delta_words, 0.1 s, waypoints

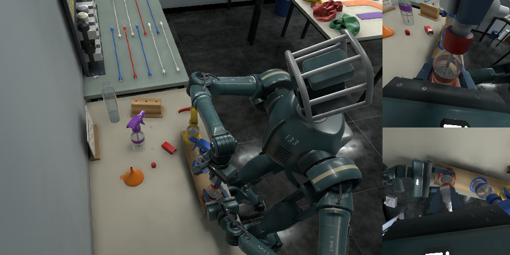R 125 902 497, 0 100 0, -68 0 74, 20. L 129 1011 509, -25 37 89, 96 1 26, 56. Base. Camera 1087, 3 78 63, 100 -4 0

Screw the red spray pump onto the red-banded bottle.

R left 2 down 1 away 4 cw 38 tipleft 1 close 20 L right 1 tipnear 1 close 6 B500500500
